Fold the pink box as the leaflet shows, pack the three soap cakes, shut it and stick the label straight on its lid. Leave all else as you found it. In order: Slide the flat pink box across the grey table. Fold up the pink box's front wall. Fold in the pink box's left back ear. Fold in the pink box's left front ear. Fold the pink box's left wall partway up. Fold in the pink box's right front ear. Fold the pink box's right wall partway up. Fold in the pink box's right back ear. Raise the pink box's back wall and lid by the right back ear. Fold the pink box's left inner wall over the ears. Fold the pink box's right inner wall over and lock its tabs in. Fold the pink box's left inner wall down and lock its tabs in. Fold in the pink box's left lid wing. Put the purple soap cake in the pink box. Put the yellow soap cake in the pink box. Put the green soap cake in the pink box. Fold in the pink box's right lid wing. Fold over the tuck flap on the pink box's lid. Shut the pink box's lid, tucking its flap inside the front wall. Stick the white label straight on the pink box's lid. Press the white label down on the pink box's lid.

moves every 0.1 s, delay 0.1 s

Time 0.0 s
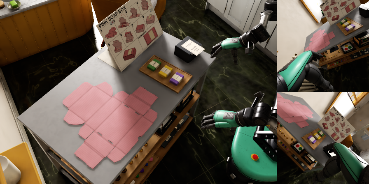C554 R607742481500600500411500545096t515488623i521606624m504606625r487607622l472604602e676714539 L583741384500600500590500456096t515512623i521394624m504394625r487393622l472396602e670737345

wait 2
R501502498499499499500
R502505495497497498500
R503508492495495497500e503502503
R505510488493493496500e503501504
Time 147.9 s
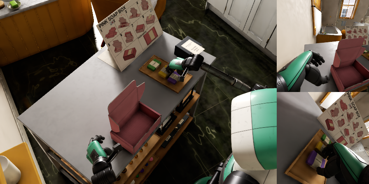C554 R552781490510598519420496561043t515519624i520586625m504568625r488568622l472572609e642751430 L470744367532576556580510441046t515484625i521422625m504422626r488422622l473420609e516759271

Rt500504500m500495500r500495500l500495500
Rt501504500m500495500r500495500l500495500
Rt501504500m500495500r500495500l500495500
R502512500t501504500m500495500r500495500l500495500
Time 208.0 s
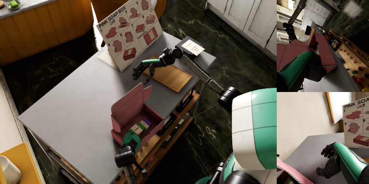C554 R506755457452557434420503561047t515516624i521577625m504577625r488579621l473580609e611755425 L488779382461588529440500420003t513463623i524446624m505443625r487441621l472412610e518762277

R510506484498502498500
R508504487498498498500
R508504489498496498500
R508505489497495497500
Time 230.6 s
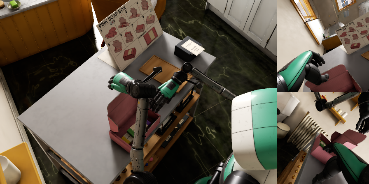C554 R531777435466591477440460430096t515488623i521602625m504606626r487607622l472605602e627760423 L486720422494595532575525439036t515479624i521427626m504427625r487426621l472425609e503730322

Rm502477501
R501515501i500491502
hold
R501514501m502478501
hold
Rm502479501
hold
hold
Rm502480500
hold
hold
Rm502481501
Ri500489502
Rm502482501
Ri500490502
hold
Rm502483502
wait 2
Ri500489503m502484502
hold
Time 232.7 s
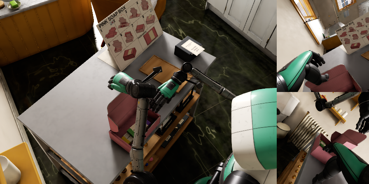C554 R531777435467592477440461430096t515488623i521601625m504605625r487607622l472605602e627760423 L486720422494595532575525439036t515479624i521427626m504427625r487426621l472425609e503730322

Ri500490502
hold
Rm501484502
hold
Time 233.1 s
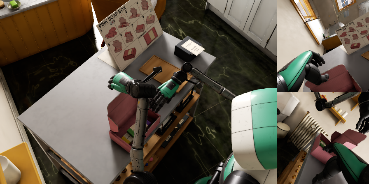C554 R531777435467592477440461430096t515488623i521601625m504605625r487607622l472605602e627760423 L486720422494595532575525439036t515479624i521427626m504427625r487426621l472425609e503730322

hold
Rm501485502
hold
hold
hold
Ri499490502m502486502
hold
hold
hold
hold
hold
Rm502487502
hold
hold
hold
hold
hold
Rm502488502
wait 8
Rm501488502
hold
Rm502489502
hold
Ri500489502
hold
hold
Ri500489503m502489503
hold
hold
Ri500489502
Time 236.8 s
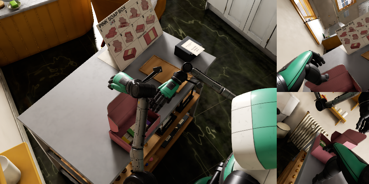C554 R531777435467592477440461430096t515488623i521602625m504607625r487607622l472605602e627760423 L486721423494595532575525439036t515479624i521427626m504427625r487426621l472425609e503730322

hold
R500514499
Rm501488502
Rm501487502
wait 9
Rm501486501
hold
hold
hold
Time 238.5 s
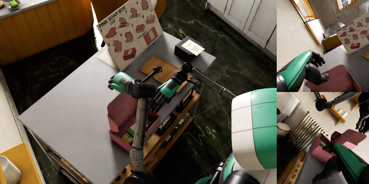C554 R531777435467591477440461430096t515488623i521603625m504607625r487607622l472605602e627760423 L486720423494595532575525439036t515479624i521427626m504427625r487426621l472425609e503730322

hold
hold
hold
hold
hold
Rm501485502
hold
Ri501489503
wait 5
Rm501484502
hold
hold
Ri502490502
hold
hold
hold
hold
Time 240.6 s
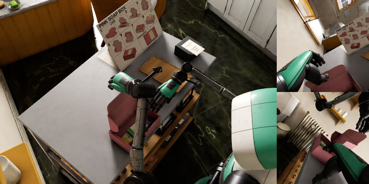C554 R531777435467591477440461430096t515488623i521603625m504607625r487607622l472605602e627760423 L486721422494595532575525439036t515479624i521427626m504427625r487426621l472425609e503730322

Ri502489502m501483502
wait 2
Ri501488503
L499504501t500495500i500506500m500504500r500505500l500505500
L499509501
Ri501489502 L499513501500500501500t500495500i500506500m500505500l500505500
L499516502501500501500t500496500i500506500m500505500r500505500l500505500
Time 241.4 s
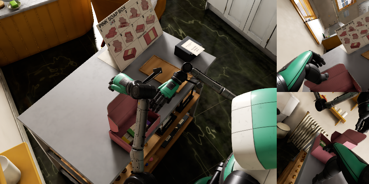C554 R531777435467591477440461430096t515488623i521602625m504607625r487607622l472605602e627760423 L486723422494595532575525439028t515475624i521432626m504431625r487431621l472429609e503731321

L499518502t500496500i500506500r500505500l501505500
L498518501t500496500i500506500m500505500l501505500
Ri501488503 L498514501t500496500i500506500m500505500r500505500l500505500
L499508501t500496500i500506500m500505500r500505500l500505500
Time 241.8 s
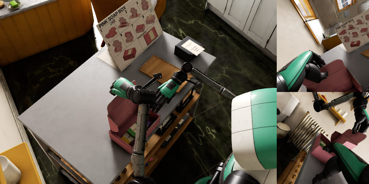C554 R531777435467591477440461430096t515488623i521602625m504607625r487607622l472605602e627760423 L486729423493594533575527439017t515470624i521439626m504436625r487436621l473435609e503735319

Rm501483502 L499504501t500495500i500506500m500505500r500505500l500505500
Ri501489502 Lt500495500i500506500m500505500r500505500l500505500
L499501501t500495500i500506499m500505500r500505500l500505500
Lt500495500m500505500r500505500l500505500
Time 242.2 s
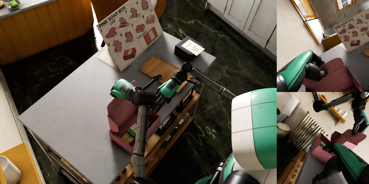C554 R531777435467591477440461430096t515488623i521602625m504607625r487607622l472605602e627760423 L486731422493594533575527439004t515464625i521447626m504443625r487443621l472442609e504736318

Lt500497500i500502500m500505500r500505500l500505500
Lt500500499i500501500m500505500r500505500
Ri501488503 Lt501490496i499507497m500501499r500506500l500505500
Lt502479491i499513494m500503497
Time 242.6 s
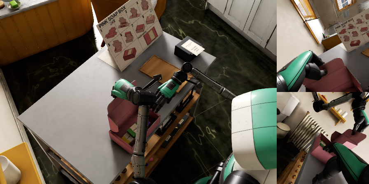C554 R531777435467591477440461430096t515488623i521602625m504607625r487607622l472605602e627760423 L486731422493594533575527439002t515465625i521448626m504448625r487448622l472446609e504736318

Ri501489503m500483502 Lt504468486i499514493m500504496
Li499512494r501504498
Lm501503499l501502499
Lr501505498
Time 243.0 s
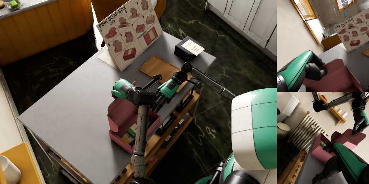C554 R531777435467591477440461430096t515488623i521602625m504607625r487607622l472605602e627760423 L486731422493594532575526439000t515463624i521450626m504449623r487450622l472449610e504736319

Lt503472487i499514493
Rm501482502
hold
Ri502490502 L498500502
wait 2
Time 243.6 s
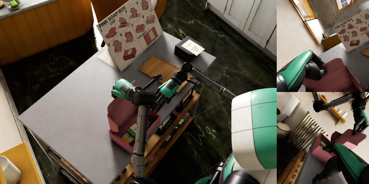C554 R531777435467591477440461430096t515488623i521602625m504607625r487607622l472605602e627760423 L486731423493594532574526439000t515462624i520449625m505449624r487450622l471448610e504736319

hold
Ri502489502 Lt504472488i500514494m500505498r502506497l502503499
hold
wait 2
Ri501489503m500483501
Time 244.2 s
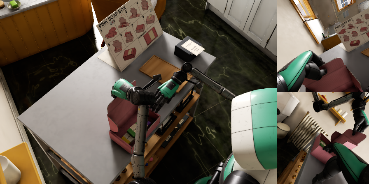C554 R531777435467591477440461430096t515488623i521602625m504606625r487607622l472605602e627760423 L486731423493594533575526439000t516462624i523450625m505449624r487450622l472449610e504736319

hold
hold
hold
hold
Ri502490502
hold
hold
hold
hold
hold
Rm500483502
hold
hold
hold
hold
hold
hold
Rm500484502 Lm500505497l503503499
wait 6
Lt504472488r501507496l501502499
hold
hold
hold
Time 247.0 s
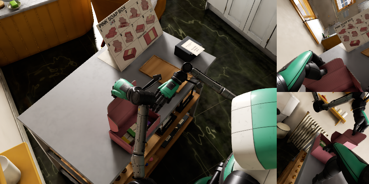C554 R531777435467591477440461430096t515488623i521602625m504606625r487607622l472605602e627760423 L486731423493594533574526439000t516462625i523450625m504449623r487450622l472448609e504736319

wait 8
Rm500485502
hold
hold
hold
hold
Lm500505497r502507496l500502499
hold
hold
hold
hold
hold
hold
hold
L502501499503500504500
L505502497506500507500
Ri502489502 L506503495509499510500
L507504495511499513500i497515493l501502499
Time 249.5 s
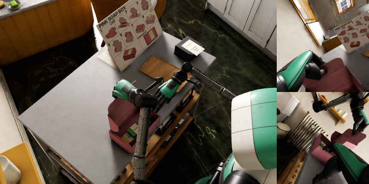C554 R531777435467591477440461430096t515488623i521602625m504606625r487607622l472605602e627760423 L487731422487591538572535440000t516462625i523450625m504449623r487451621l472448609e504740314

L508505494511499514500e501516478
L508506494511499513500e502515478
L507507495512499513500t505473488i502512495m500506497l502503499
L506508496512499514500
